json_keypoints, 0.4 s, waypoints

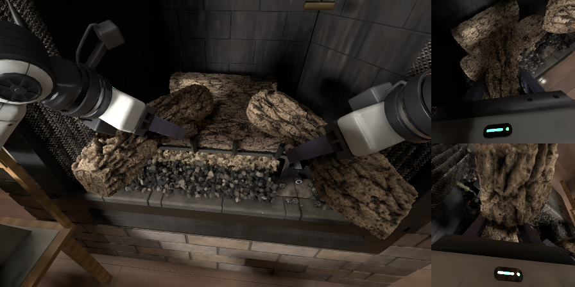R 453 -146 817, 55 23 -80, -46 88 -7, 76. L 502 156 816, 64 -29 -71, -47 -88 -7, 81. Base. Head 6 40. Camera 156 9 1067, 76 8 -65, 10 -100 0
{"right": {"points": [386.6, -173.2, 913.7, 474.8, -188.1, 820.5, 430.5, -103.6, 814.1]}, "left": {"points": [425.5, 191.0, 901.4, 478.6, 111.8, 812.7, 526.2, 200.5, 819.4]}, "base": [0.0, 0.0, 0.000], "head": [0.099, 0.700]}

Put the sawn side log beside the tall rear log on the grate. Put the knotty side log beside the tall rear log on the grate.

{"right": {"points": [462.6, -130.6, 911.5, 563.9, -122.0, 834.6, 524.4, -46.0, 838.9]}, "left": {"points": [542.1, 191.8, 916.3, 610.1, 114.1, 840.2, 654.7, 191.9, 854.7]}}
